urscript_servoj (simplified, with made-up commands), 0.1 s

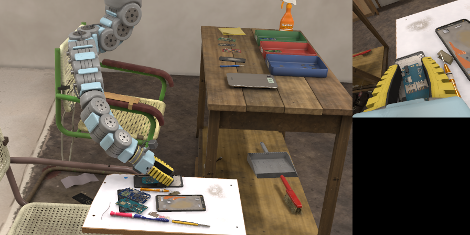R joints 53 28 -35 -7 60 -20 72, 679 235 19, -3 82 -57, 100 3 -1, 43. Torso joints 5. Base. Camera 2273 261 962, -91 -1 -41, -3 100 4
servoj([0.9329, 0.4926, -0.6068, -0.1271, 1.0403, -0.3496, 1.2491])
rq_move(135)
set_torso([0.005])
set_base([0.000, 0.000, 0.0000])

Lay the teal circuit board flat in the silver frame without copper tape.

servoj([0.9497, 0.4923, -0.6181, -0.1284, 1.0429, -0.3432, 1.2467])
rq_move(150)
set_base([0.000, 0.000, 0.0005])
